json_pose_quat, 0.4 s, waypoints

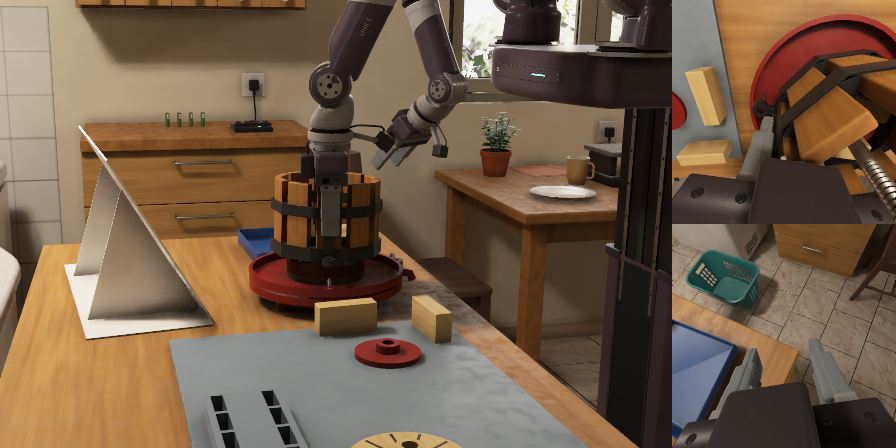R 244 -456 165, 38 -57 -73, -82 -57 1, 54. L 481 36 143, -1 -3 -100, -17 -99 3, 25. Base. Camera 782 1371 465, -22 -95 -23, -97 22 1
{"right": {"position": [0.244, -0.456, 0.165], "rotation": [0.175, 0.824, -0.431, 0.325], "gripper": 0.054}, "left": {"position": [0.481, 0.036, 0.143], "rotation": [0.014, 0.996, -0.085, -0.002], "gripper": 0.025}, "base": [0.000, 0.000, 0.000]}

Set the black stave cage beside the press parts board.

{"right": {"position": [0.243, -0.455, 0.165]}, "left": {"position": [0.486, 0.049, 0.296], "rotation": [0.024, 0.998, -0.057, -0.003], "gripper": 0.000}}
